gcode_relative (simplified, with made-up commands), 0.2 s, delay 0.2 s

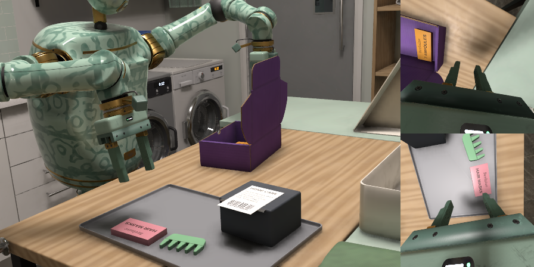R 477 -399 118, 26 -3 -97, -11 -99 0, 69. L 490 290 160, 0 -1 -100, -1 100 -1, 34. Base. Camera 1077 -1191 459, -47 84 -26, 88 47 -6

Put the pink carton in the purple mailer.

T1 G91 G1 X-0.8 Y-2.4 Z-0.3
